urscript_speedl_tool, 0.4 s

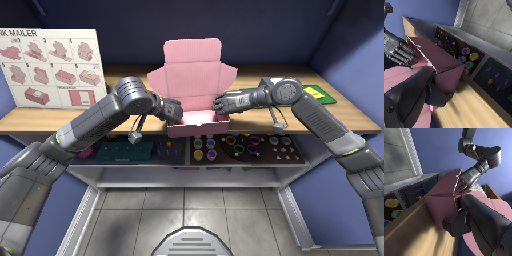R 118 372 410, -23 76 61, -96 -8 -26, 11, tips 16 36 122, 21 62 124, 4 63 123, -12 61 122, -28 64 109. L -91 389 392, -25 73 64, -95 -32 0, 4, tips 13 -37 123, 18 -58 125, 4 -55 124, -12 -50 121, -27 -54 108. Base. Head 0 40. Camera 1265, 0 76 65, 100 0 0

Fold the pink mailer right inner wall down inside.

speedl(in_tool([-0.007, -0.001, -0.008, -0.43, -0.10, 0.36]), a=5) # right
rq_move(255) # right
set_thumb([0.000, 0.009, -0.003]) # right
set_index([-0.002, -0.004, -0.001]) # right
set_middle([0.000, -0.005, 0.000]) # right
set_ring([0.000, -0.008, -0.002]) # right
set_little([0.000, -0.004, 0.000]) # right
speedl(in_tool([0.000, 0.000, 0.000, 0.00, 0.00, 0.00]), a=5) # left
rq_move(255) # left
set_thumb([0.000, 0.000, 0.000]) # left
set_index([0.000, 0.000, 0.000]) # left
set_middle([0.000, 0.000, 0.000]) # left
set_ring([0.000, 0.000, 0.000]) # left
set_little([0.000, 0.000, 0.000]) # left
set_base([0.000, 0.000, 0.000])
set_head([0.00, 0.00])
